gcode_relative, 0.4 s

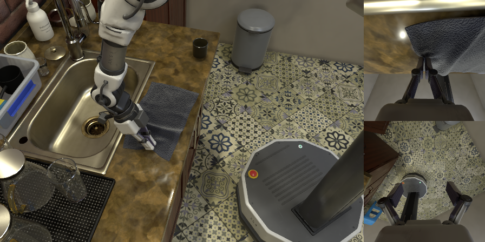R 679 -248 1053, 0 0 -100, 0 -100 0, 96. L 232 628 820, -32 -27 -91, 65 -76 0, 3. Camera -226 796 1569, 51 -31 -80, -51 -86 1

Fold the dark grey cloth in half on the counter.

T1 G91 G1 X0.3 Y-0.1 Z0.0
T2 G91 G1 X15.1 Y-15.1 Z27.3 A-1.5 B1.8 C0.0 S0.0
